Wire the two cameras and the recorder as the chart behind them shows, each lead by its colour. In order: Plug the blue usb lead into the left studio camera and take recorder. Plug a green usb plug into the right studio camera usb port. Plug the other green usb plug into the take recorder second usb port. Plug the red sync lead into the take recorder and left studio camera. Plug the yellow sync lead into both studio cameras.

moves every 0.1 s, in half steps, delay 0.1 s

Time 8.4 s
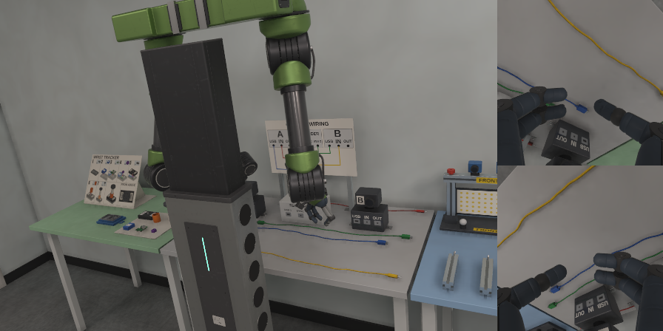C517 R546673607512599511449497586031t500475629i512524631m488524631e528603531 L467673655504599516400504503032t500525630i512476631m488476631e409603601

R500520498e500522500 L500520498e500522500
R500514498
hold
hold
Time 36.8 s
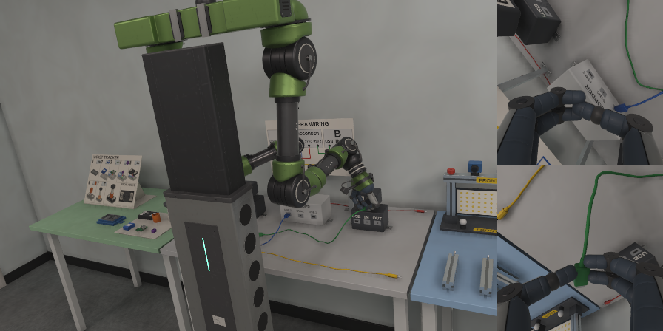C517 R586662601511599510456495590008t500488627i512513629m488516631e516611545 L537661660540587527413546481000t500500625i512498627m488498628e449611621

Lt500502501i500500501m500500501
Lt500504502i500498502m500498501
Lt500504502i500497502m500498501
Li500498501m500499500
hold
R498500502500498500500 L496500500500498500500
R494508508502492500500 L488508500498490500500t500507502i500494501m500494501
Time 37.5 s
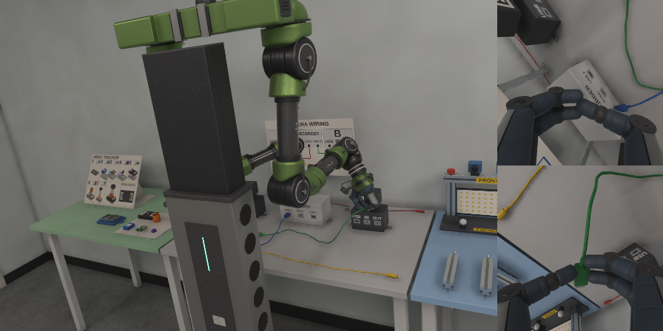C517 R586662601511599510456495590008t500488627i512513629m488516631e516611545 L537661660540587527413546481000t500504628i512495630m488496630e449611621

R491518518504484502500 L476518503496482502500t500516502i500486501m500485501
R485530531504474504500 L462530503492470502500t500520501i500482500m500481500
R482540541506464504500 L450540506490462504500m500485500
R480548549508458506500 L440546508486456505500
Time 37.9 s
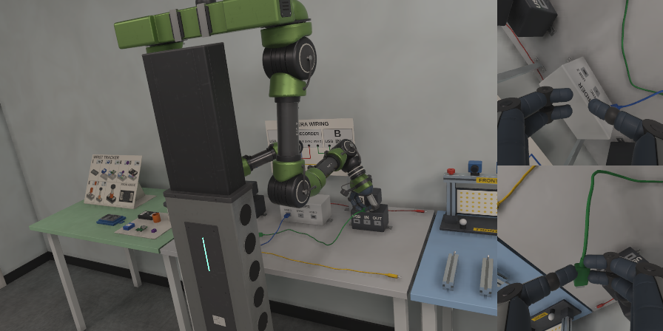C517 R584666605508599513446493584008t500488627i512513629m488516631e517611544 L533665661536589529416544468028t500523629i512479631m488479631e447612621

R480552553508456506500 L436550508486454507500
R478552555510456506500t500514491i500489494m500484491 L432552507484452509500
R478552553510454506500t500516489i500487493m500482490 L430554507484452511500t500499500m500500499
R478552553510454506500t500518487i500486492m500481489 L426554505484452513500
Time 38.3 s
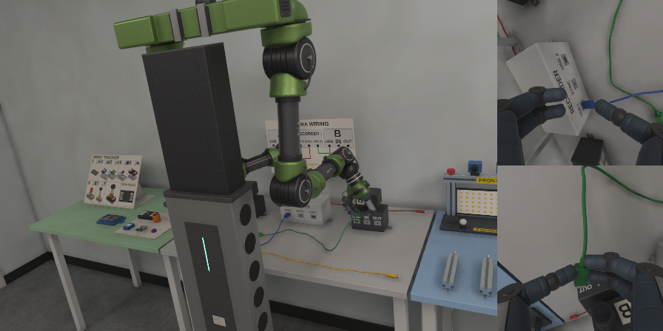C517 R581674613501598519428487569008t500489627i512512629m488516631e518611545 L523673663524592529425537445033t500526629i512476631m488476631e444612620

R478552553508454506500t500519486i500485491m500480488 L424554505484454513500i500501500
R480552555508454506500 L422554503484454513500
R480552555508456504500 L420552505483454515500
R486552553508462504500 L418552503483454515500
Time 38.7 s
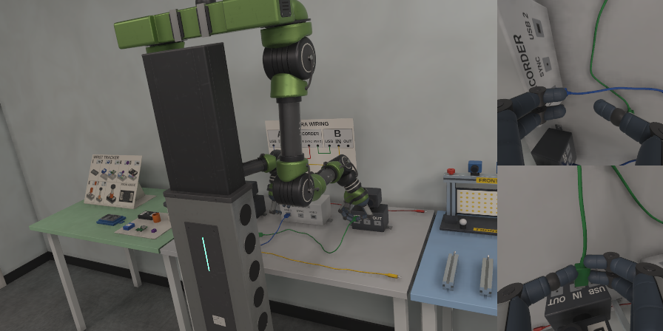C517 R578683622492597522414483548008t500489626i512513629m488516631e521611547 L511682663511596526440527425032t500525629i512476631m488476630e441612620

R492548552508468504500 L418552503483456517500
R500546548506476504500 L418552501483456517500
R508542546504484502500 L420548501485460517500
R514538540t500516488i500487492m500481489 L430540499487466515500
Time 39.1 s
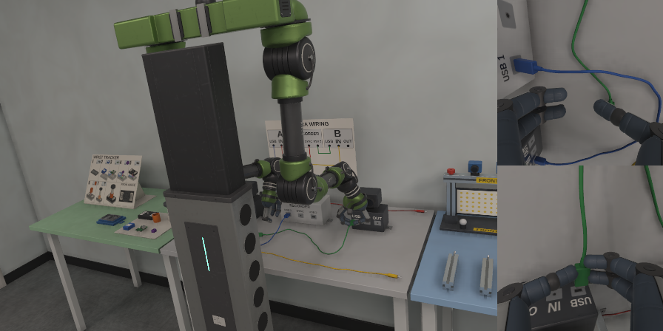C517 R578691630487596523408479534008t500489626i512513629m488516631e524612552 L498690664497598517458514411032t500525629i512476631m488476630e439612620

R515532535t500513492i500489495m500484492 L446530498488474512500
R511522524i500490495m500485492 L466518497
L482508499496490504500
hold
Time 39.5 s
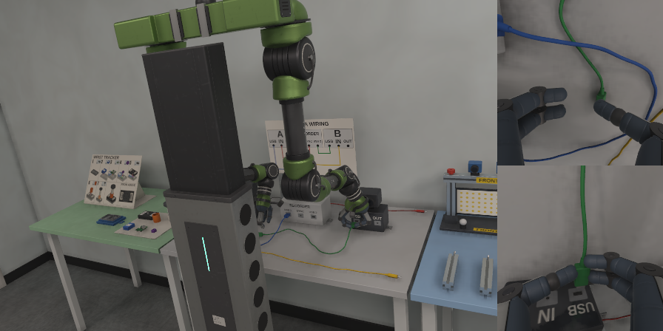C517 R580695635487596524408479533008t500489627i512513629m488516632e527613557 L491694664490599512467508406032t500525629i512476631m488476630e439612620

hold
hold
hold
hold
hold
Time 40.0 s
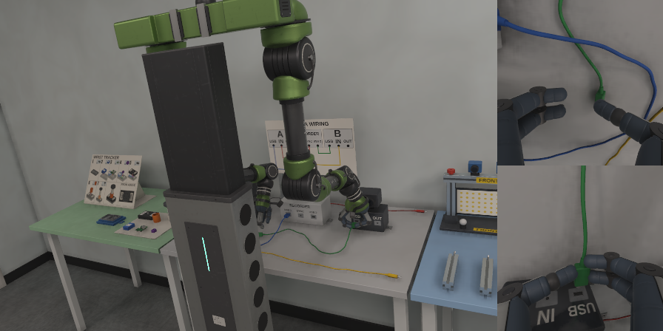C517 R580695635487596524408479533008t500489627i512513629m488516632e527613557 L490694664490599511468508405032t500525629i512476631m488476630e439612620

L500500500
R500500500
hold
L500498500
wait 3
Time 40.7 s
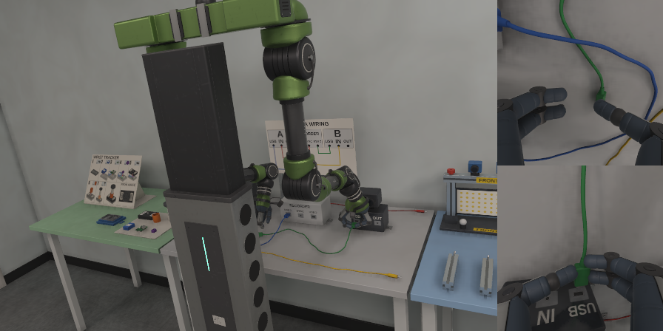C517 R580695635487596524408479533008t500489627i512513629m488516632e527613557 L491694664490599511468508405032t500525629i512476631m488476630e439612621

R504496504
R508496510
R513496516500500498500
R511496518
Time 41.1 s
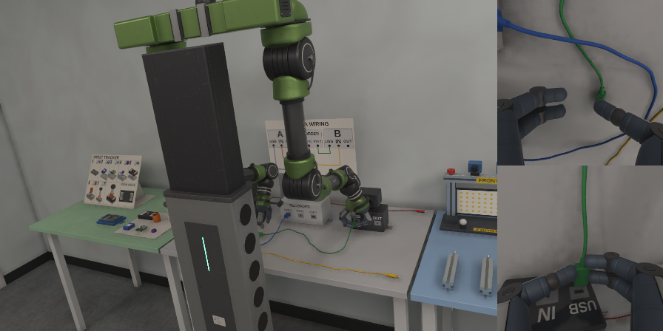C517 R581695636487596524408480533008t500489627i512513629m488516632e528613559 L491694664490599511468508405032t500525629i512476631m488476630e439612621

R511496518
R509496516
R506496512
Rt500515490i500488493m500483490
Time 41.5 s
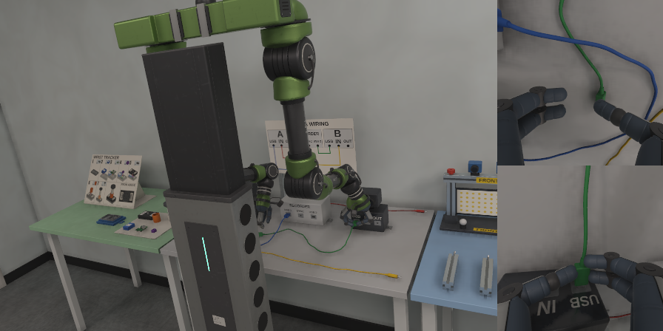C517 R582695638488596523408480533008t500489627i512513629m488516632e529613560 L491694664490599512468508405032t500525629i512476631m488476630e439612621

Rt500517488i500486492m500481489
Rt500518486i500485491m500480487
hold
hold
R506494512
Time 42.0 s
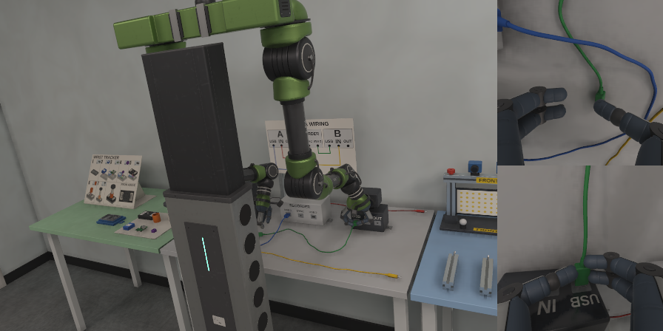C517 R583695638488596523408480533008t500489626i512512629m488516631e530613561 L491694664490599512468508405032t500525629i512476631m488476630e439612621

R509492516
R511492520
R511492524
R511494524
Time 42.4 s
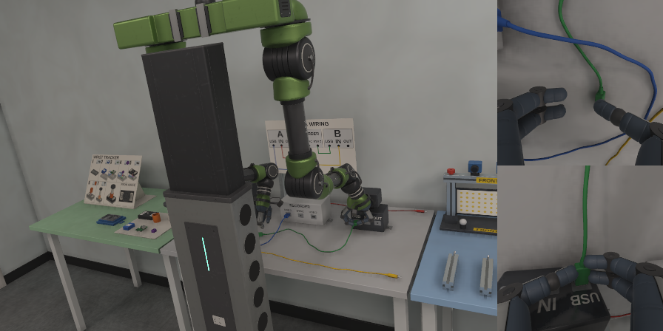C517 R583695639487597523408480533008t500489626i512512628m488516631e530613562 L491694664490599512468508405032t500525629i512476631m488476630e439612621

R511496522
R509498518
R509500518
hold
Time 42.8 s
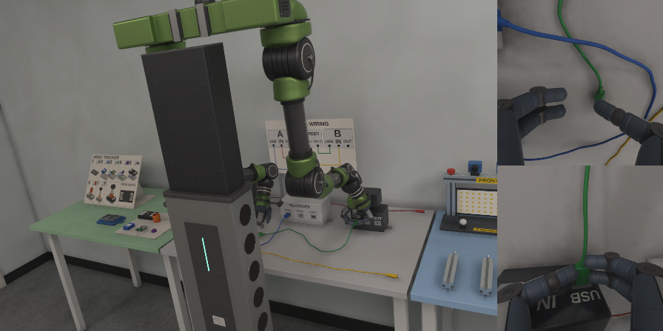C517 R583695640488597523408480533008t500489626i512513628m488516631e531613563 L491694664490599512468508405032t500525629i512476631m488476630e439612621

R509498518500500500500
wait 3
R506496512
R504496506
R500498500
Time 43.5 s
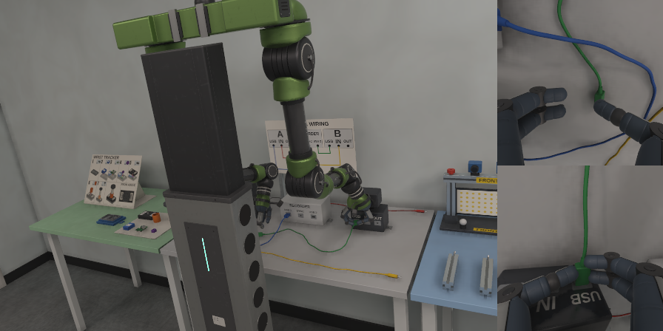C517 R583695640488597523408481533008t500489626i512513629m488516631e531613562 L490694664490599512468508405032t500525629i512476631m488476630e439612621

R498498496
R498498496
R498498496
hold
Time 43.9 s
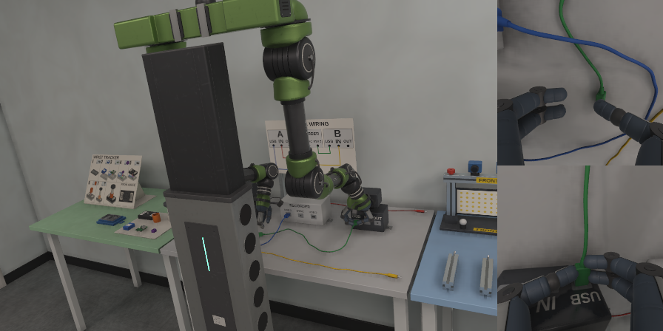C517 R583695639488596523408480533008t500489626i512513629m488516631e530613562 L491694664490599511468508405032t500525629i512476631m488476630e439612621

hold
Rt500515490i500487494m500482490
Rt500513492i500489495m500484491
Rt500516489i500487493m500481489 L490502492502500500500
Rt500518487i500485492m500479488 L475508479504498502500
L467514471506498506500
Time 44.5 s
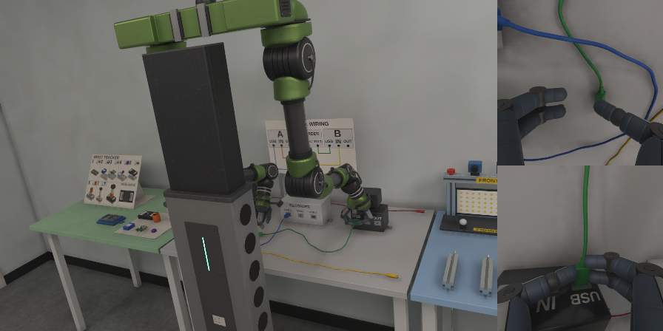C517 R583695639488596523408480533008t500489626i512512629m488516632e530613562 L490695663489599512469508405032t500525629i512476631m488476630e438613620

L467518471504498508500
L475522479500500508500
L486524491496500508500
L494522502494500506500
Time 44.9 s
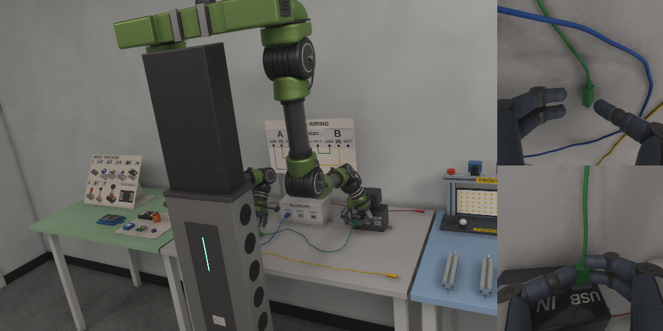C517 R583695639488596523408480533008t500489626i512512629m488516632e530613562 L485698660485598513469508405032t500525629i512476631m488476630e436613618

L500514510496500504500
L503506514
L503502514
L503500514
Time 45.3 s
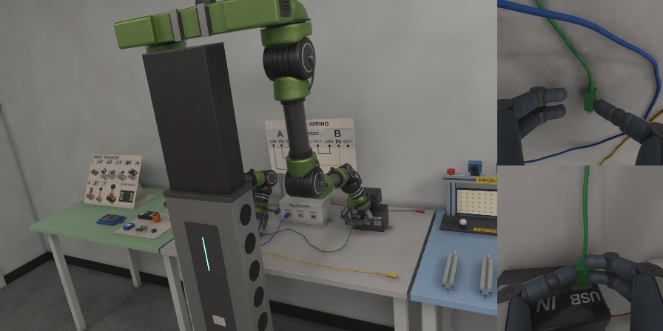C517 R583695639488597523408480533008t500489626i512512629m488516632e530613562 L485700662483598511469506405032t500525629i512476631m488476630e439613620

L503500514
L502500512
hold
L500498504
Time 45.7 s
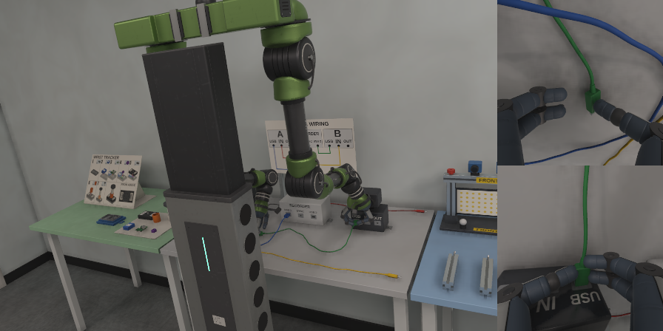C517 R583695639488597523408480533008t500489626i512512629m488516632e530613562 L486700664483598511469506405032t500525629i512476631m488476630e440612621

hold
hold
hold
hold
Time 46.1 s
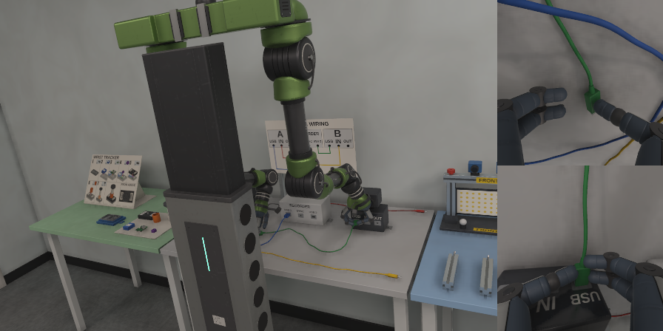C517 R583695639488597523408480533008t500489626i512512629m488516632e530613562 L486700664483598511469506405032t500525629i512476631m488476630e440612622

L500500504
L500502510
L499502514
L499502514
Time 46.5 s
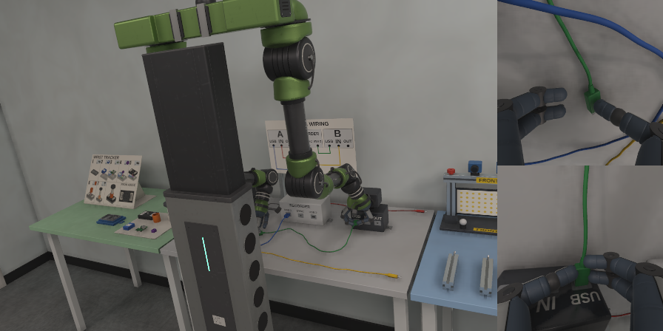C517 R583695639488596523408480533008t500489626i512512629m488516632e530613562 L486700666483598511469506405032t500525629i512476631m488476630e441612622

L498502510
L498500508500496500500
L498498504498488500500t500501501
L498494498496482500500
